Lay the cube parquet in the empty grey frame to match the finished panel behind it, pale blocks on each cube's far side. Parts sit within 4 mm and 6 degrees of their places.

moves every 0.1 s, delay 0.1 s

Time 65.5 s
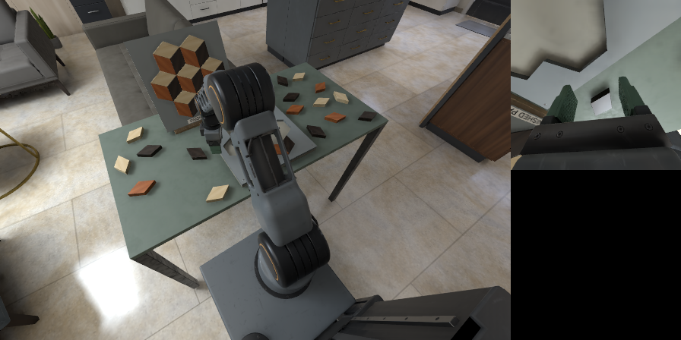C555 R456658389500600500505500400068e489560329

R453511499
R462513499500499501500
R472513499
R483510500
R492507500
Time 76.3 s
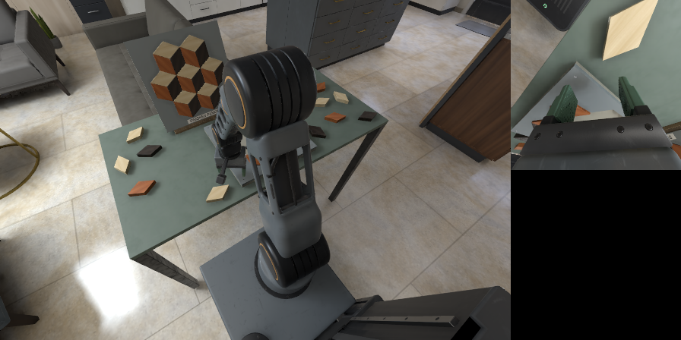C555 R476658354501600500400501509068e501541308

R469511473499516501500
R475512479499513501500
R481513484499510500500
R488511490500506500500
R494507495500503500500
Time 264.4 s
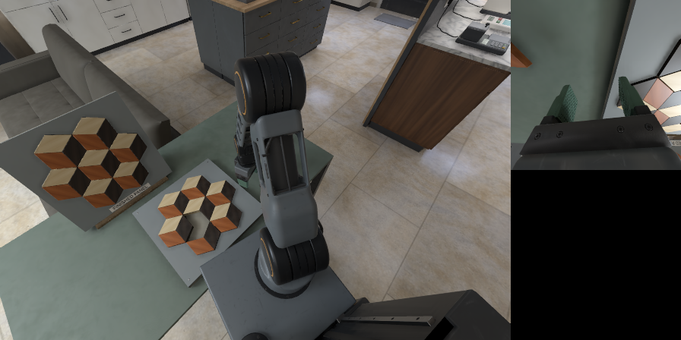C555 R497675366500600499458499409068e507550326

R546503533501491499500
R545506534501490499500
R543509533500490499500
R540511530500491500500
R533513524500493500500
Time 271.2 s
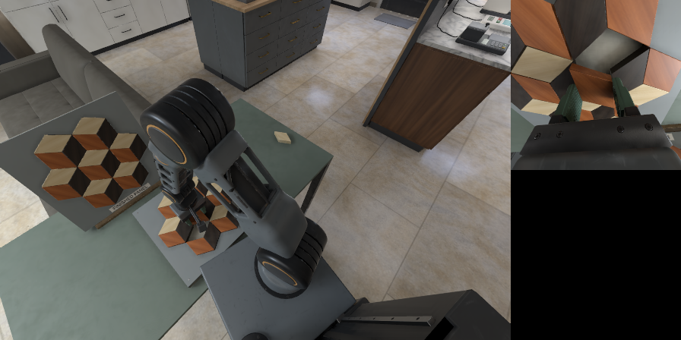C555 R446679324501600499431500427051e476552305

R500506500
R500507500
R500506500
R499504501
R499502501
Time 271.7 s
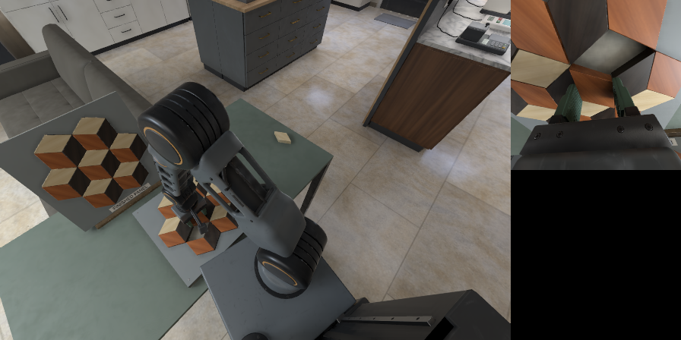C555 R446681324501600499431500427051e474554307

R500502501
hold
hold
hold
R500500500500501500517
hold
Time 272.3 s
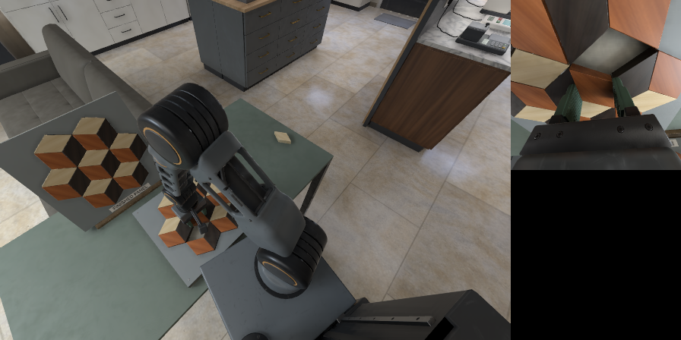C555 R446682324501600499431500427051e474554307

hold
hold
hold
hold
hold
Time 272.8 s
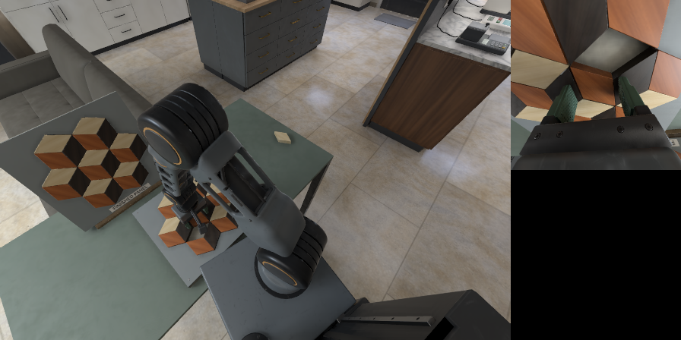C555 R446682324501600499431500428068e474554307

hold
R500496500
R501492501
R506487507500499500500
R513485515500497500500
R522486526500496500500
R529490535500495500500
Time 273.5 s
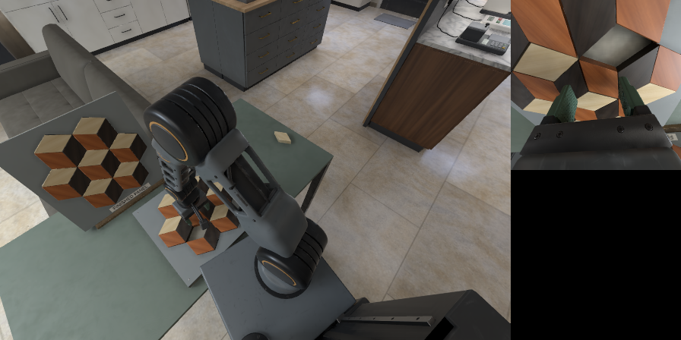C555 R449677328501600499433500426068e480550308

R534495541500494500500
R535498543501493500500
R536500544501493500500
R536500544500493500500
R536500543500494500500
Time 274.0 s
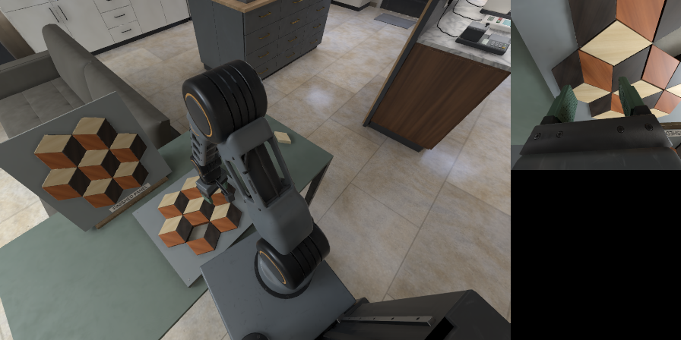C555 R468675352500600499442499418068e491550319

R536500543501494499500
R536501543501494499500
R535500544501493499500
R536500544500493500500
R536500543500493500500
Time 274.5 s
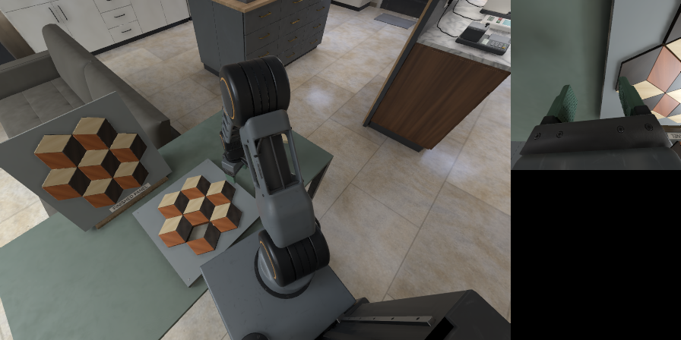C555 R485675372500600499451500413068e502554329

R535501542500494500500
R535501543501494499500
R536500544501494499500
R535500543501494500500
R535500543500493500500
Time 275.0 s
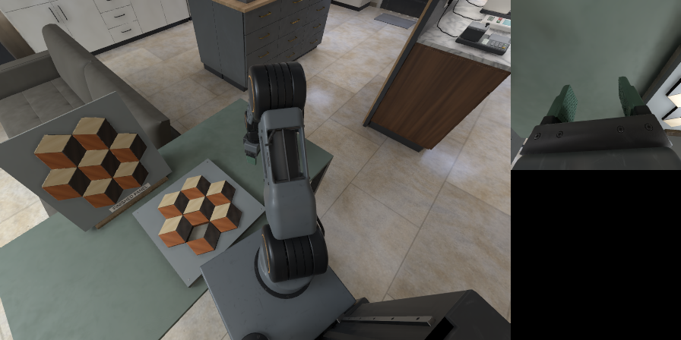C555 R503675394500600499462499408068e512562339

R535501543500493500500
R535502542501494500500
R534505541501494500500
R533508541501494500500
R531512538500494500500
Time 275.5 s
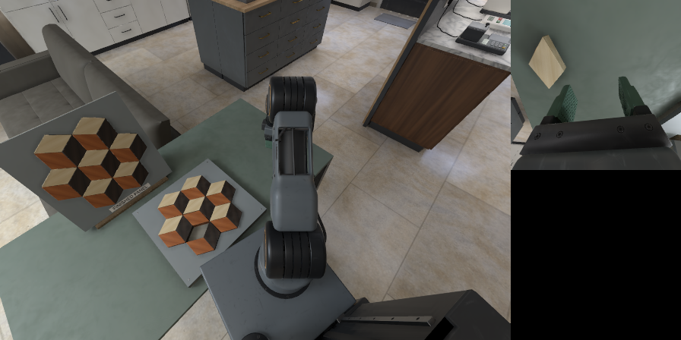C555 R521676416500600499473499404068e521577349

R526513531500495499500
R519513523501497499500
R510510514501498500500
R505507507
hold
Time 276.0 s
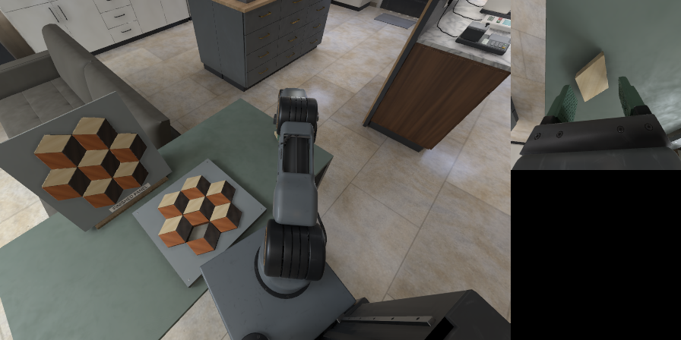C555 R532682428500600499479499402068e525592354

R500501501
hold
hold
hold
R500505500
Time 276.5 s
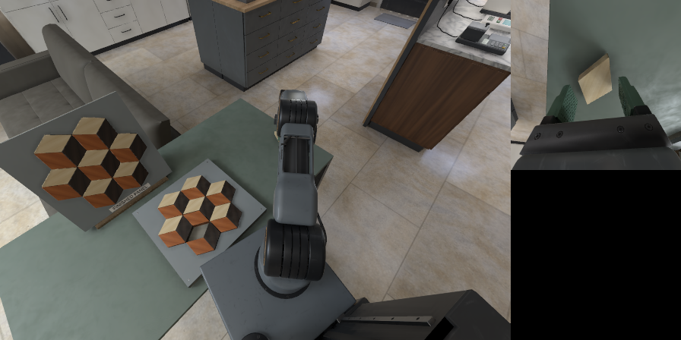C555 R532683429500600500479499402068e525592355

R500510500
R500510500
R500507501
hold
hold
